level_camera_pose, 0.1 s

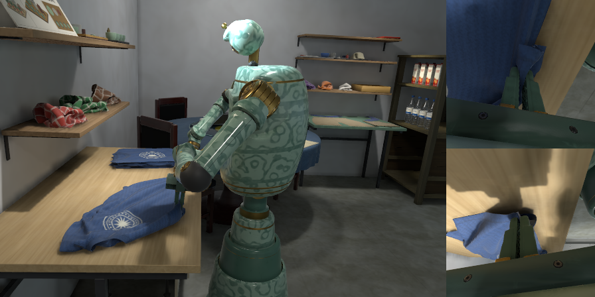R -154 553 1575, -18 81 -56, 98 21 -2, 2. L -143 560 1202, -9 100 0, 99 9 5, 7. Base. Camera 1397, 1 26 97, 100 -5 0
R461638644482581444598521498002 L464640550491600500599509505007 B500500500

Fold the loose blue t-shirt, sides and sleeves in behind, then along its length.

R461638644482581444598520498000 L464640550491600500599509505006
